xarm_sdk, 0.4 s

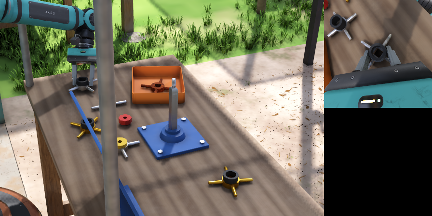R 517 122 26, -25 -55 -80, -91 42 0, 47. Camera 103 -1528 951, 34 78 -52, 92 -40 1
arm.set_servo_cartesian([516.9, 121.7, 25.9, 179.8, -37.1, -114.7])
arm.set_gripper_position(367)

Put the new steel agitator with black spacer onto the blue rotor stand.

arm.set_servo_cartesian([543.6, 58.7, 104.2, 179.9, -37.1, -101.1])
arm.set_gripper_position(269)
